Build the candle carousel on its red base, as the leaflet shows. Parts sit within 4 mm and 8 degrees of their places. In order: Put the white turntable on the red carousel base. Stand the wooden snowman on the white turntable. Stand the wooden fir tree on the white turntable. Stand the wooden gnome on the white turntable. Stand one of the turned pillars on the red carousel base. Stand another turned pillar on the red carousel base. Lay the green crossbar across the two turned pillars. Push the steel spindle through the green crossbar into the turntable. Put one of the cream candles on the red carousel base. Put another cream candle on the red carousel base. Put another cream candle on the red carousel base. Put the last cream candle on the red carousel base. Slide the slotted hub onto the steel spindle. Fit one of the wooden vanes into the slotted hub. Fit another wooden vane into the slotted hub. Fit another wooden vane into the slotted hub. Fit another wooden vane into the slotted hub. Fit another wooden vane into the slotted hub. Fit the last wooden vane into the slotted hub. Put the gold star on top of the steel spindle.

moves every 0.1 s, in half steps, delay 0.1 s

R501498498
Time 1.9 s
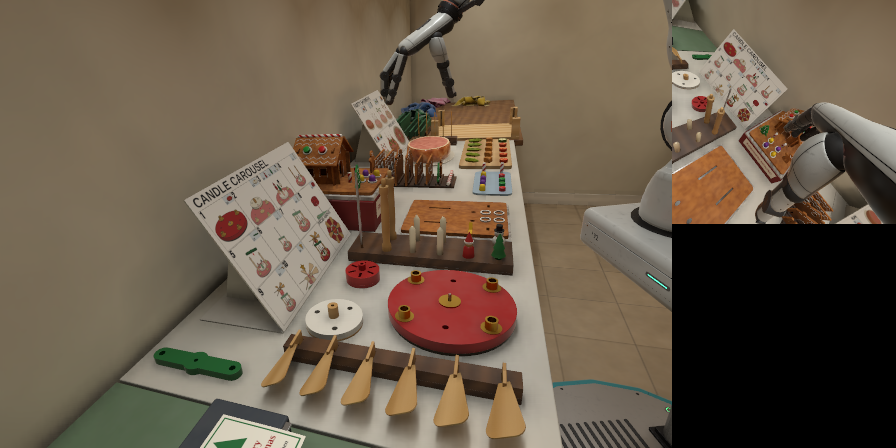C524 R549537529501600500400501499137t521485675i530648677m506649678r482650673l460647646e627460442

hold
Ri501500500m501500500r500485502l500497502
Ri503500500m502500500r501441491l502469509
Rm503500500r502416458l509424494
Ri503501500r503429424l511414454
Rr501468434l507445436
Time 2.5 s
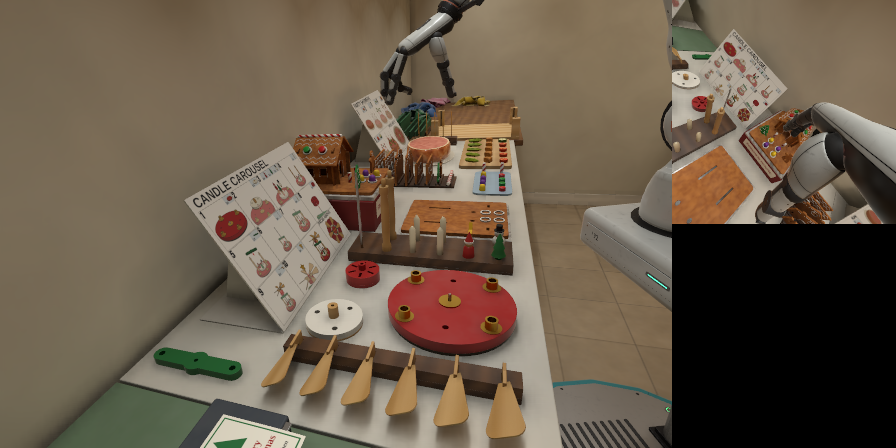C524 R549537529501600500400501499137t521485675i533649677m508649678r484562630l468570638e627460442

Rr501494465l501486451
Rr501500492l500502478
Rr501500497l501501492
B500504500
Ri500501500l501500498 B502514500
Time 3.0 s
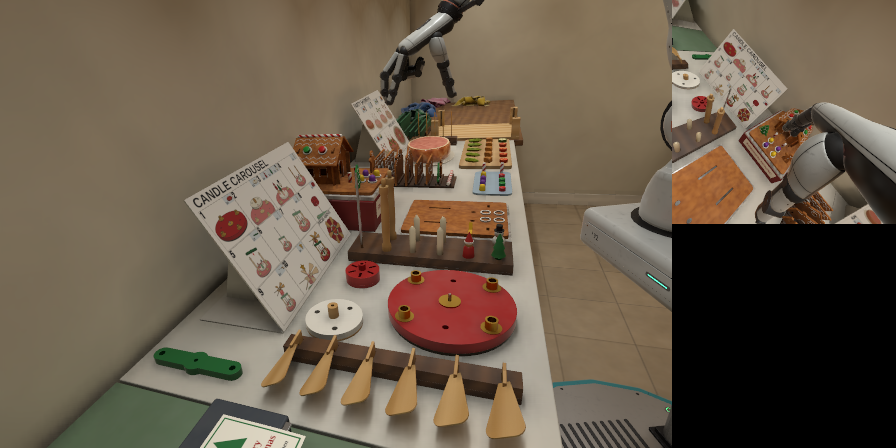C524 R549537529501600500400501499137t521484675i534648677m509649678r486557594l470555586e627460441

B504527500
Rl500500499 B505539500
B506550500
B507556500
B508559501
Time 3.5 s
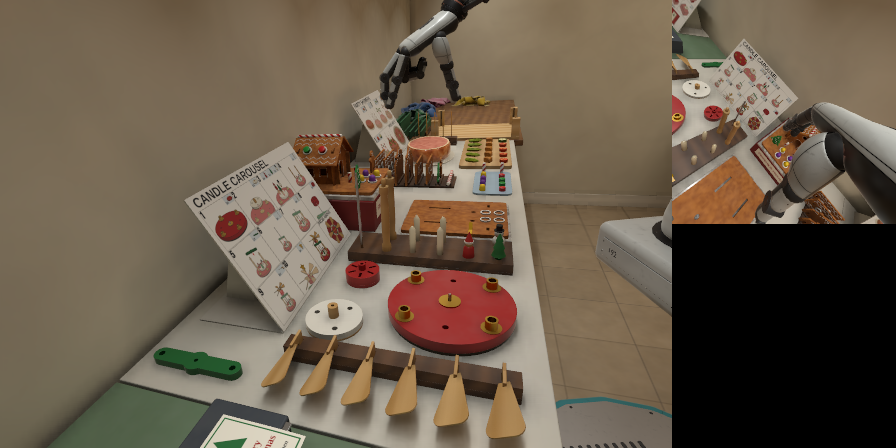C524 R546537509501600500400501499137t521484675i534649677m509649678r486557594l470555585e625460425

B508561501
B507558500
B506552500
B505544500
B504532500
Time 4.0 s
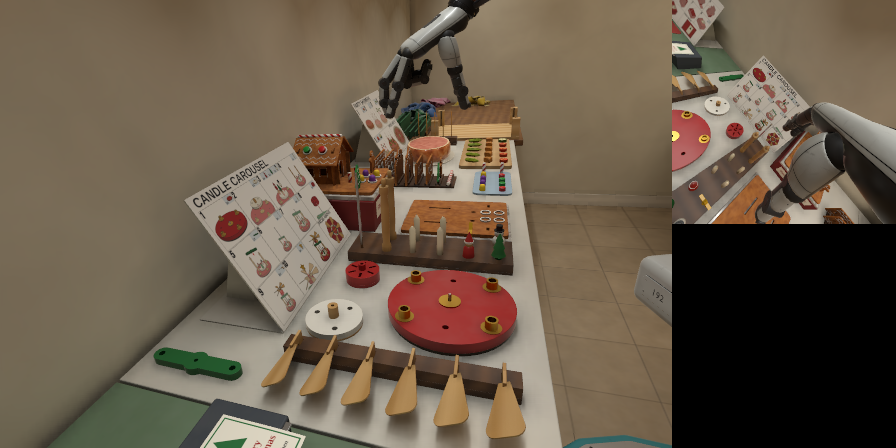C524 R542537478501600501400501499137t521484675i534649677m509649678r486557593l470555585e621460393

B503519500
hold
hold
hold
hold
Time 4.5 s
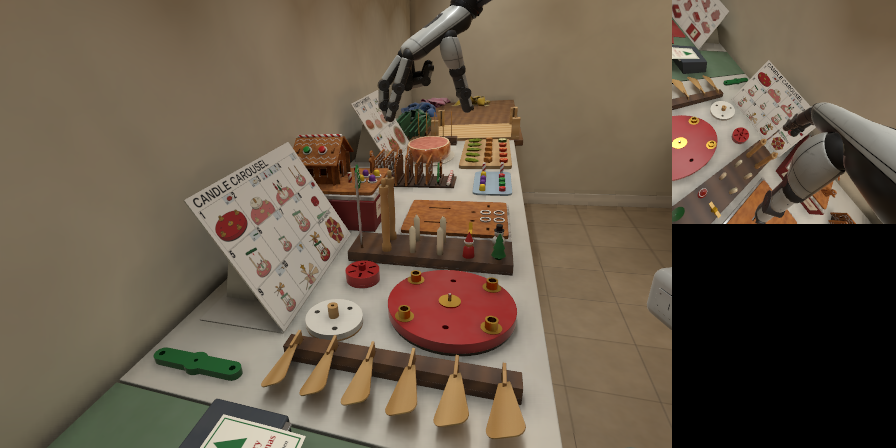C524 R542537472501600501400501499137t521484675i534649677m509649678r486557593l470555585e620460384

hold
R500486496t500504501i500493501m500496500
R496478494t500509501i500488501m500491500
R487486482t500511501i500486501m500488500
R474502471500498500500t500513500i500488500m500488500
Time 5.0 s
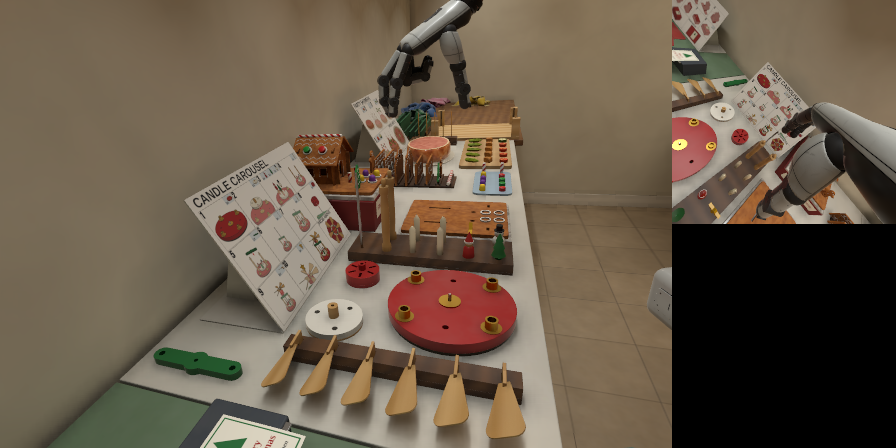C524 R540534470501600501400501499124t522493677i534636678m509641678r486557593l470555585e620459383

R467514463500496500500t500512500i500489500m500488500
R464522460500494500500t500512500i500489500m500488500
R462528459500490500500t500514500i500489500m500488500
R462530459501488503500t500513500i500489500m500488500
R464530460499486502500t500511500i500489500m500488500
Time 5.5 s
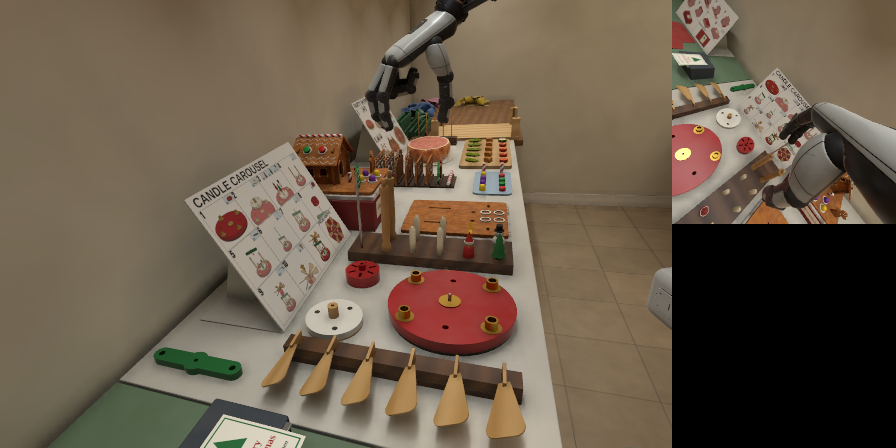C524 R531540461501600501400501493090t522511677i534620678m509623678r486557593l470555585e618459381

R466530461499482502500t500510500i500488500m500488500
R463532462499480502500t500510500i500488500m500488500
R465532462501480503500t500509500i500487500m500488500
R465532462499480502500t500509500i500487500m500488500
R466532461499480502500t500509500i500494500m500488500
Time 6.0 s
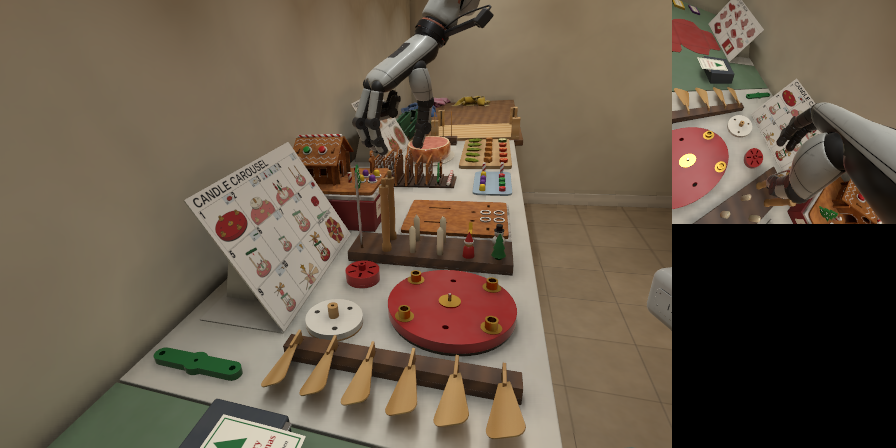C524 R520550449500600501404500474051t522528677i534599678m509602678r486557593l470555585e612461382

R465532462499480502500t500510500i500495500m500495500
R467532463499480502500t500499500m500499500
R467532463499478502500t500507498i499493498m500495498r500501499l500500498
R466534461499478502500t500501500i500499500m500498500r500501500l501500500
R465534462498480504500t500504500i500501500r500500501
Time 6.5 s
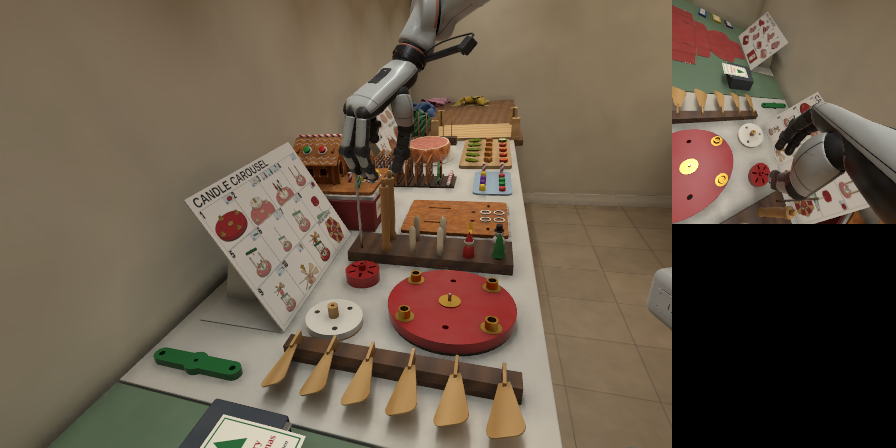C524 R511560438500600500411500454034t522537676i533591677m509593677r486557593l470555584e605464385

R467534463498480504500t500498501r500500501
R467534463499480502500t501510498i499496499m500495498r500500498l500501498
R469534464499480502500t500501500i500501500m501500500r499500500l500501500
R469534464499480502500t500505499i500498499m500498499r500500499l500500499
R468534466499480502500t499497501i501503500m500503501r500500501l500499501
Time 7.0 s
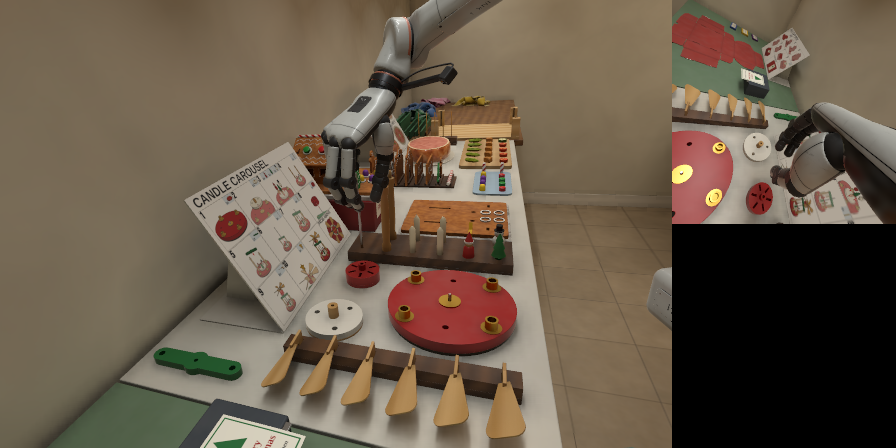C524 R501570429499600499422498438031t522541676i533593678m509592677r485557593l470556584e596470388

R468536466499480502500
R469540464499480502500i500502501
R469542464499478502500
R465548462499478502500
R462558459499480502500
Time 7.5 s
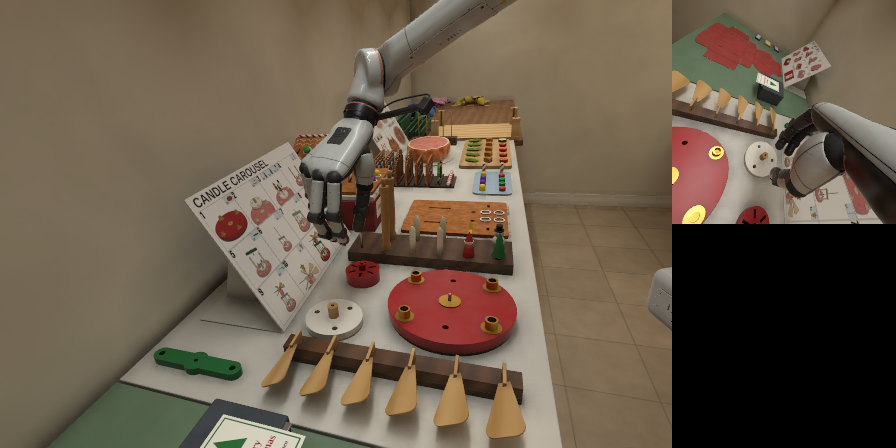C524 R492582419499600498436498423034t521539676i534594678m509594678r486557593l469555585e585478391

R462566459499480502500
R469566464499486502500
R478558473499492502500
R489542486
R496530494
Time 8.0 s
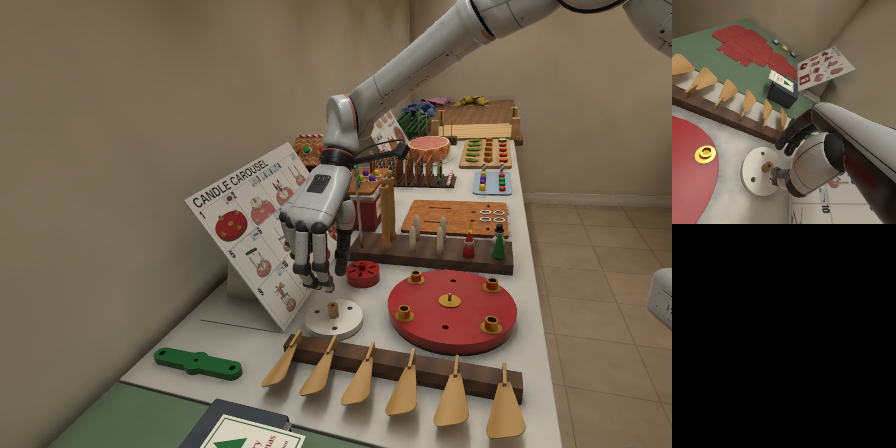C524 R484599410499600497446497416034t521539676i534594678m509594678r486557593l469555585e575488392

R499516497
R501508498
hold
R503500499
hold
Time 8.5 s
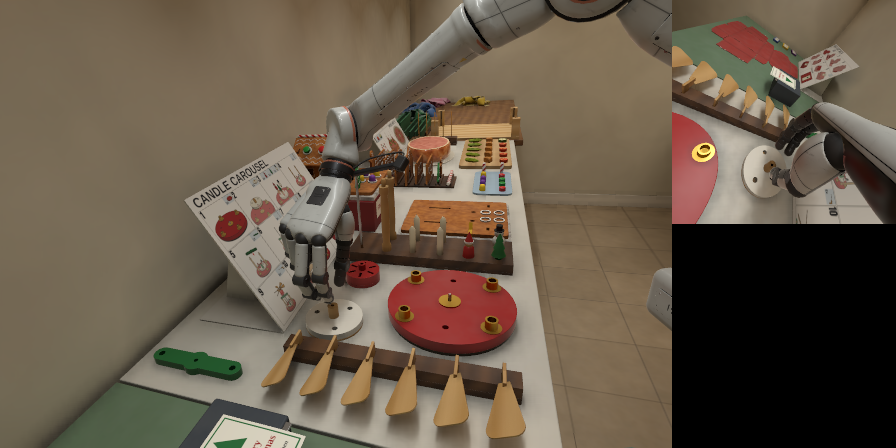C524 R484602410498600497446497416034t521539676i534594678m509594678r486557593l469555585e575489392

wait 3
R503496499
hold
hold
R503498499
hold
hold
R503506499
R502516501
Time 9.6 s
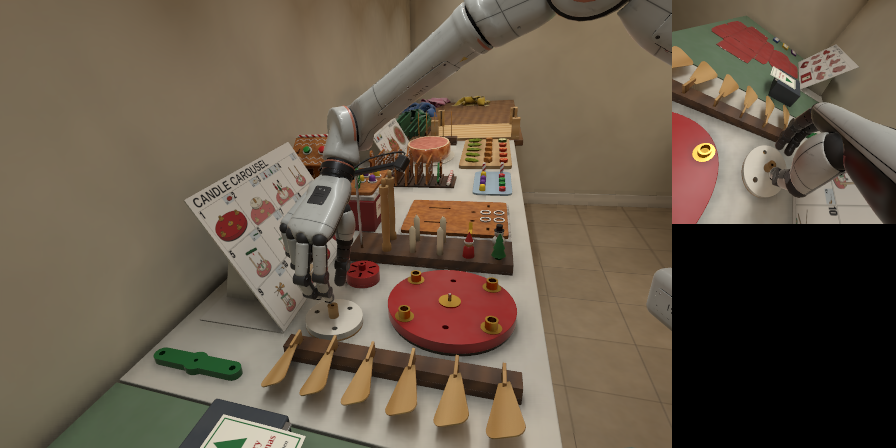C524 R484601410498600497446497416034t521539676i534594678m509594678r486557593l469555585e575489392

R501528503499498502500
R499534502
R500534500502500501500
R501530498
R503520499
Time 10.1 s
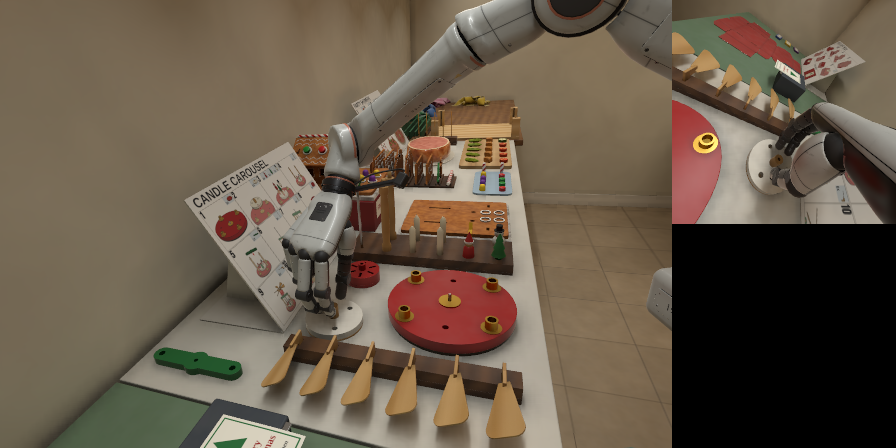C524 R483611410498600497446497416034t521539676i534594678m509594678r486557593l469555585e572494394

R503514499
hold
hold
hold
Rt500502500i500497500m500498500
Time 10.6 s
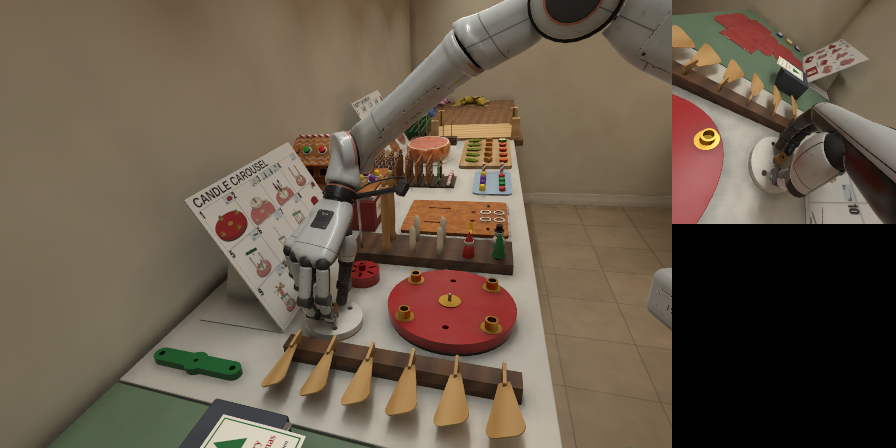C524 R484613410498600498446497416034t521539676i534594678m509594678r486557593l469555585e572495394

Rt500505500i500495500m500495500
Ri500495500
Rt500504500i500494500m500495500
Rt500503500i500495500m500495500
Rt500503500i500494500m500495500
Rt500503500i500494500m500495500
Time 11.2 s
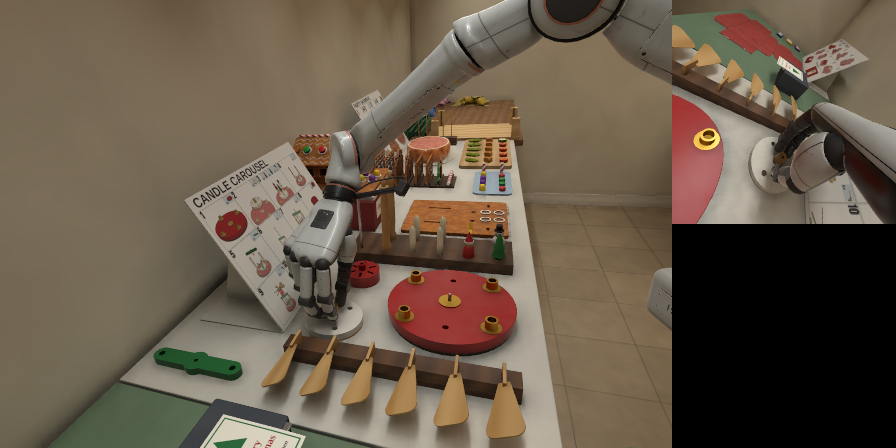C524 R484613410498600498446497416020t522545676i534586678m509586678r486557593l469555585e572495394

Rt500504500i500494500m500495500
Rt500504500i500499499m500495500
Rt500504500m500495500
Rt500501499i500497499m500499499
Rt500505498i499494499m500499498r500500498l501501498
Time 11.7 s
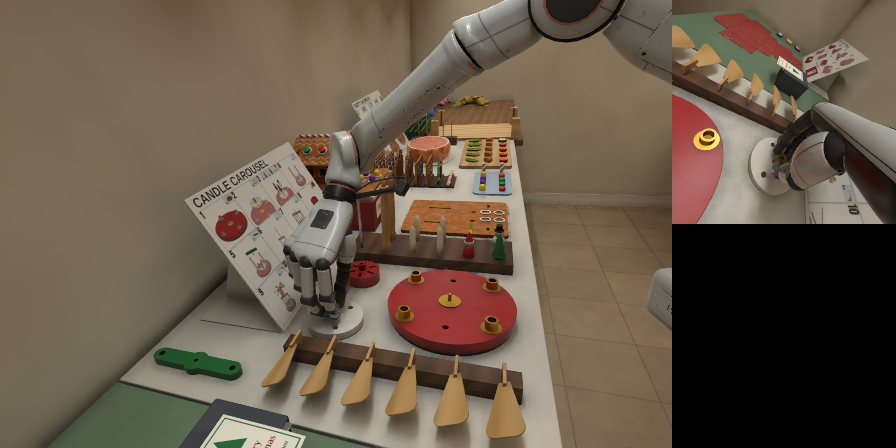C524 R484613410498600498446497416012t522549677i534582678m509581679r486557593l469555585e572495394

R503500499t500506498m500498498r500500496l501501496
Ri499496499r500500496
Rr500500496l501501496
Rr500500496l501501496
Rr500501496
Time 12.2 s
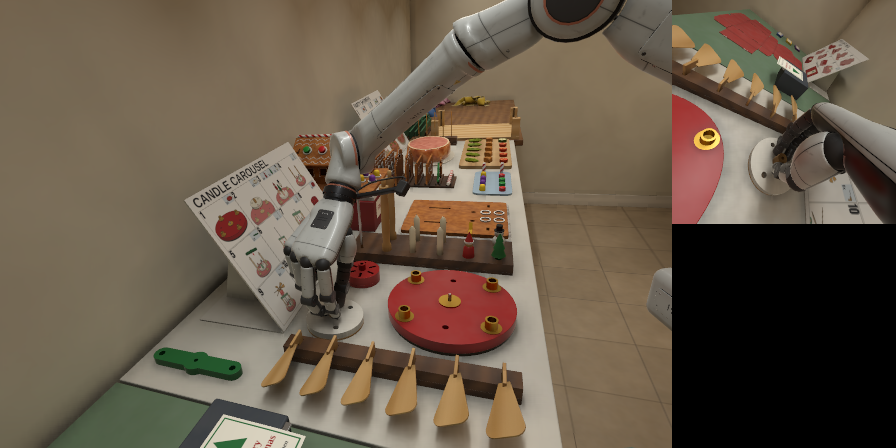C524 R484613411498600498446497416010t522549676i534580678m509581677r486557588l470557580e572495395

R501496498t500506498r500501496l500501497
R501488498i499496499r500501496l500501497
R503478499t501507498r500501496l500501497
R507466499m500497499r499501496l500501497
R514456498500504500500r499501497
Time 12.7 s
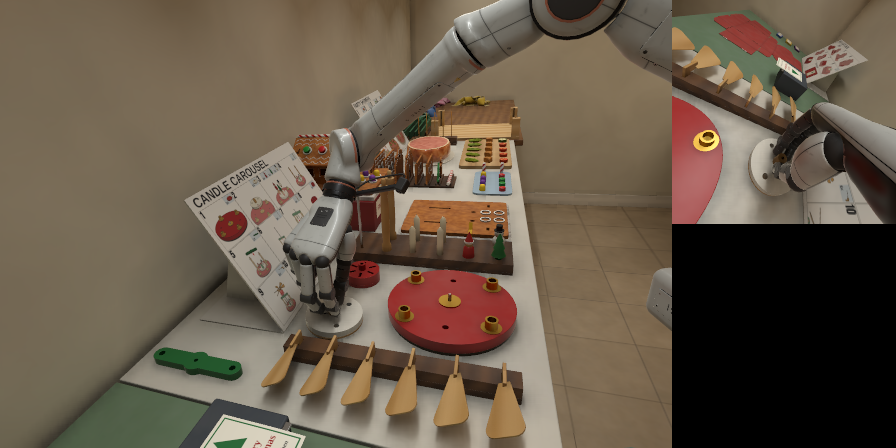C524 R484610411498600498446497416010t521549676i534580678m509581677r486558582l470558574e573492394

R526452497500508500500t501508498i499495498r499502498l500501498
R535456497500510500500m500496498
R548460497498514499500r500502499
R560464496498520499500t502509498
R574472495500526500500
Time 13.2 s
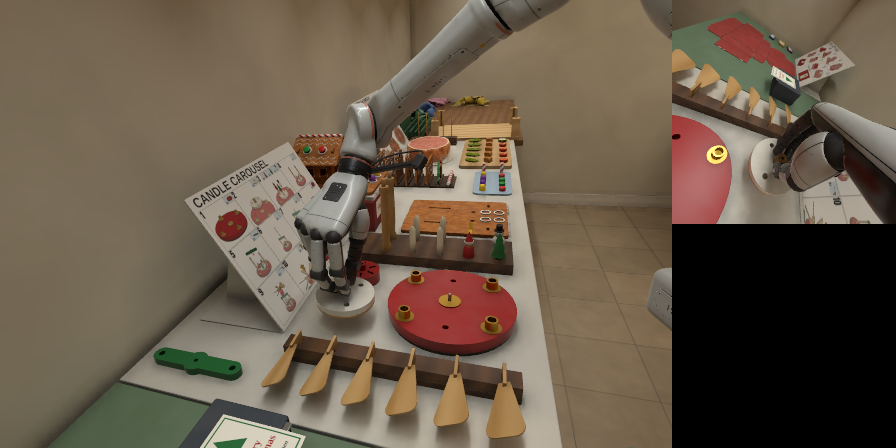C524 R493599410497600497438496422009t521549676i534579678m509581677r486560579l469559572e585478390

R586476494501528498500
R597482495499530497500
R599488494499532497500
R595494494499532497500
R586496494501526498500
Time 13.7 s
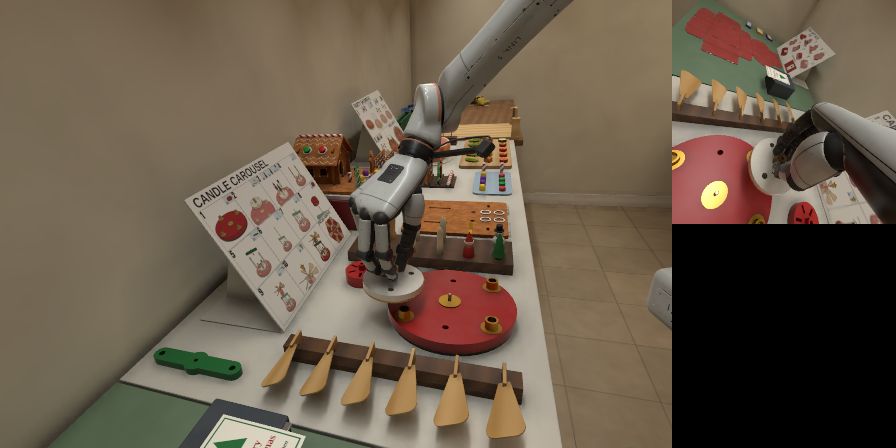C524 R518594410496600498418496443009t522550676i534580678m509581677r486561579l469559572e605463381

R576502495501520498500
R567506495499514497500
R553510497499508497500
R539514497501504498500
R525516499501502498500
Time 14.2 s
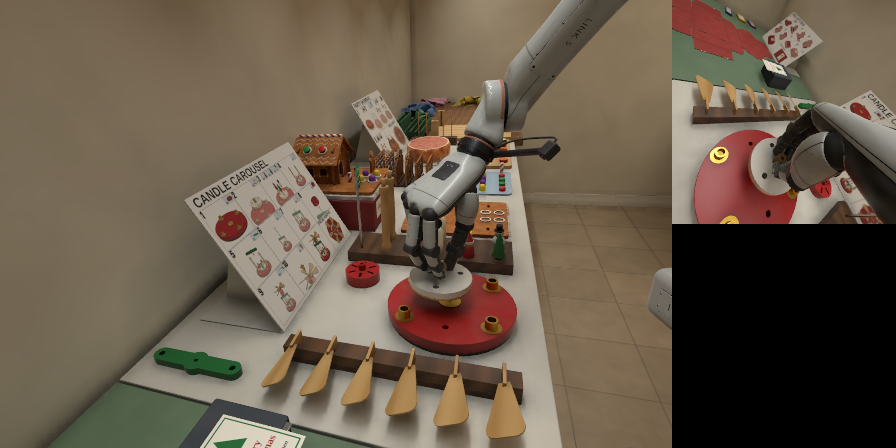C524 R536596409496600499410496457009t522550676i534580678m509581677r486561579l469559572e614458376

R512514499
R504512500
R500508500
R500504500i499494498m499497499
hold
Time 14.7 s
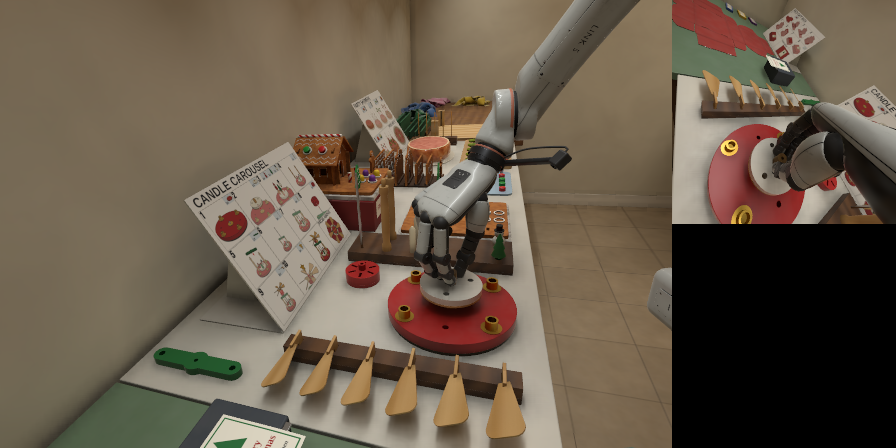C524 R538599409497600499409497458009t522550676i534580678m509581677r486561579l469559572e613459377

hold
hold
R501498498500504500500
R501500498500506500500
R499500497500508500500
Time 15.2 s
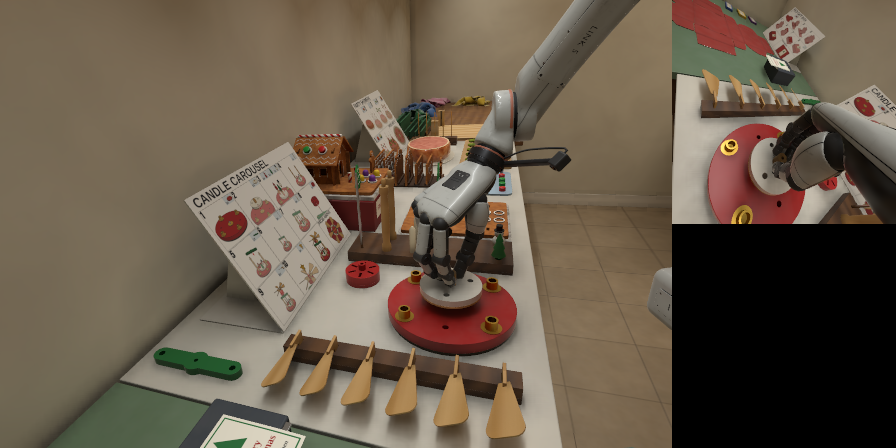C524 R538600409497600499409497459009t522550676i534580678m508580677r486561579l469559572e614459377

R499500497500508500500
R501500498499506502500
R501502498
R501504498500502500500
R501506498
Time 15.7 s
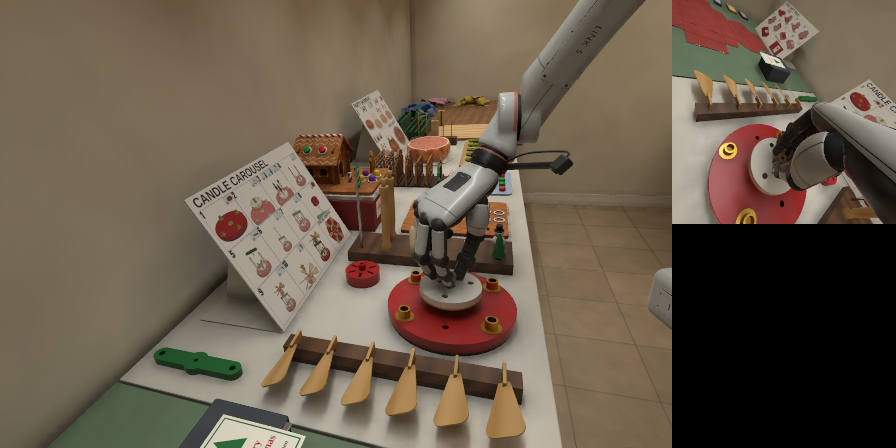C524 R538601409496600498407496464009t521550676i534580678m508580677r486561579l469559572e614459377

R500506500
R500506500
hold
R501500498
hold
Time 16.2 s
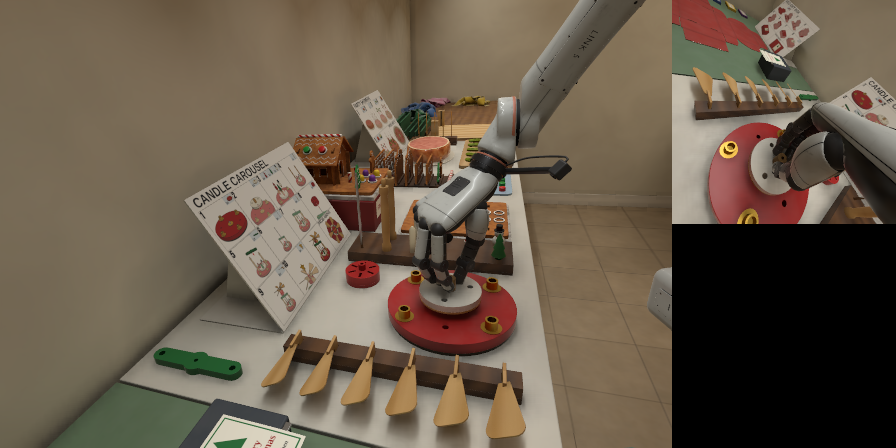C524 R538602409497600498407496464009t521550676i534580678m508580677r486561579l469559572e613459378

hold
R503504499
R502510501499502502500
R502512501t503508498i498493498m500498500
R501510498500502500500t502506498i498495498m500499499
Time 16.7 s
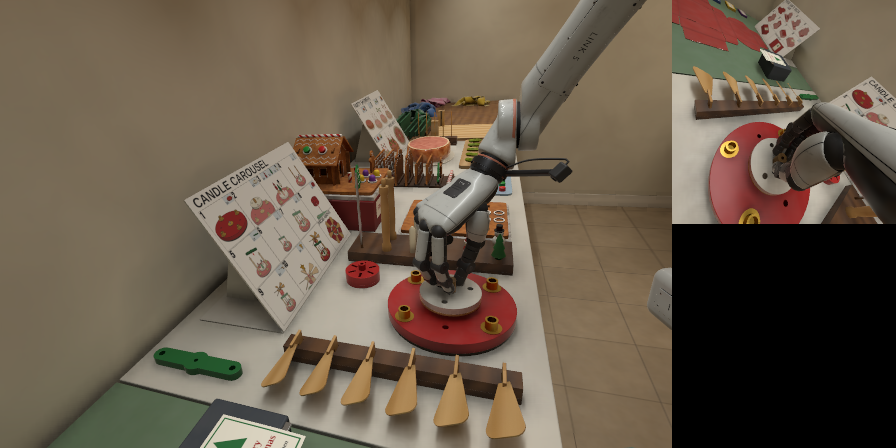C524 R538604409496600498406496465009t521550676i534580678m508580677r486561579l469559572e612460379

R501504498t501502500i500498500m500499500
Rt499500500i500501500m500501500
Rt500499500i500502500m500502500
Rt500498500m500502500
Rt500498500i500502500m500503500
Rt500494500i500507500m500507500r500499502l500499502
Ri500510500m500508500r500496505
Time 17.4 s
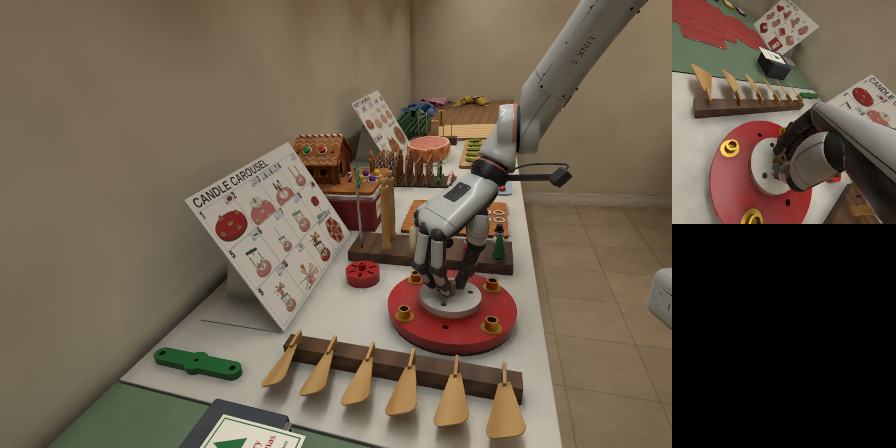C524 R538605409496600498406496466014t521547677i534582678m508583678r486561579l469559572e612460379

Ri500508500r500497509l501497507
Ri500503500r500499506l501498504
Rr500500504l501498508
R500488500m501501500r500500503
R502472501l501499506
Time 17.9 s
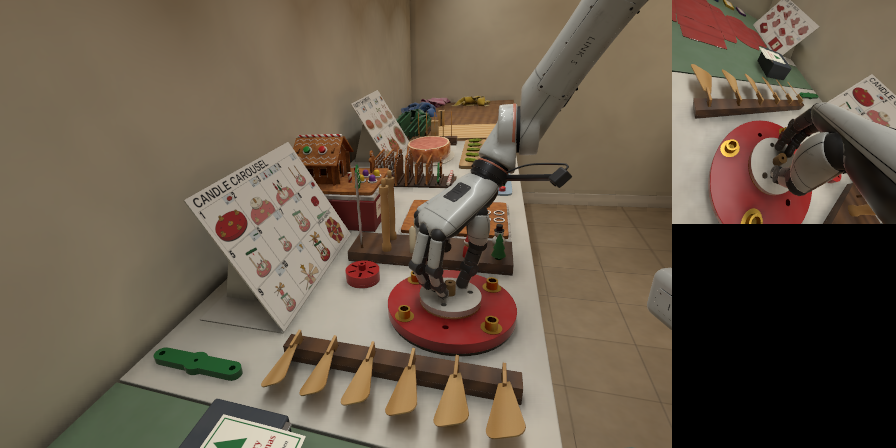C524 R538605409496600498406496466028t521542676i534591678m508591678r486557588l469556581e612460379

R505454503r500500503
R510444507500498500500t500499500i500501500r500500503
R518442518500496500500r500500503
R526446529498496499500
R537450543499494497500
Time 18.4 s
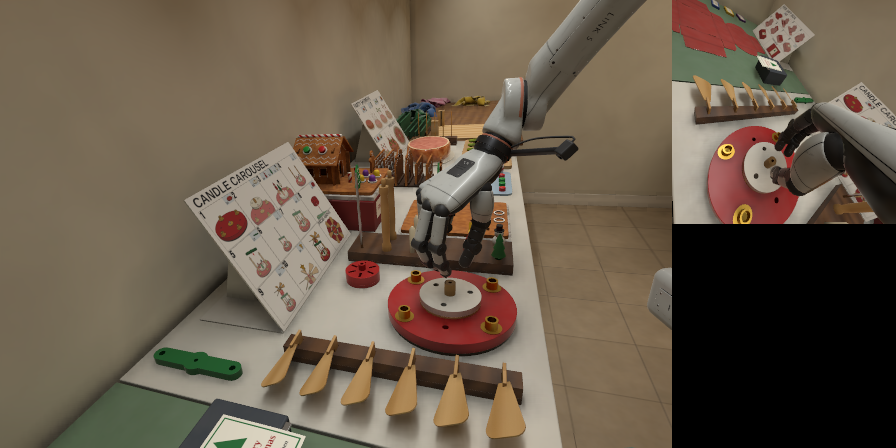C524 R541592412496600499407495464029t521541676i534592678m509591678r486557593l470555585e620456372

R547462555499492497500
R555474568501490498500
R563486576501490498500
R567500576499490497500
R568512579499490497500
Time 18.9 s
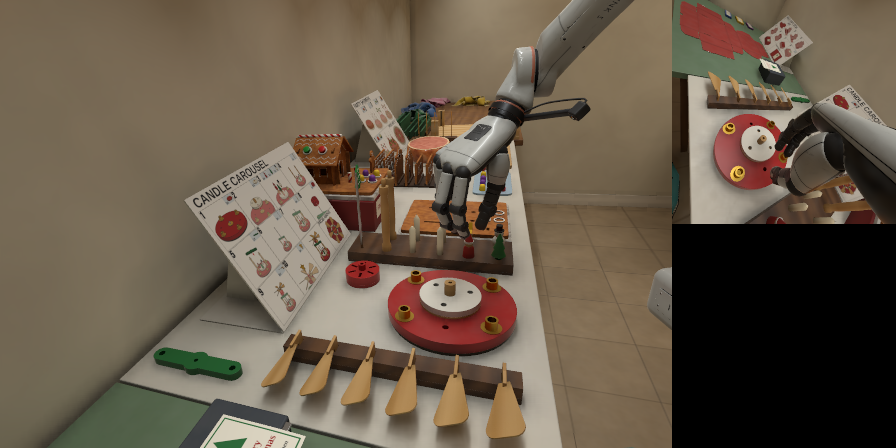C524 R555584429495600499410495457029t521541676i534592678m509591678r486557593l470555585e623457378

R566526578499490497500
R562536573500490496500
R560544568502490496500
R554544563501492498500
R544538551501494498500
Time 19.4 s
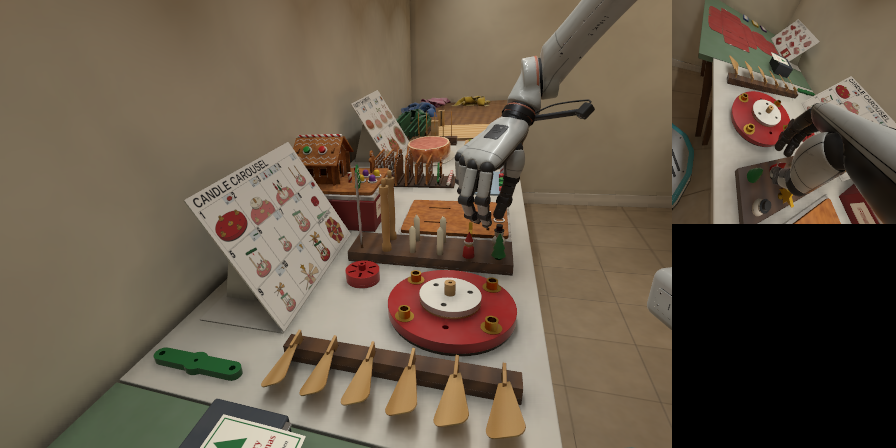C524 R572592449496600498415495448030t521541676i534592678m509591678r486557593l470555585e623465397

R538532541
R528522529
R517514520
R509508509
R504504504
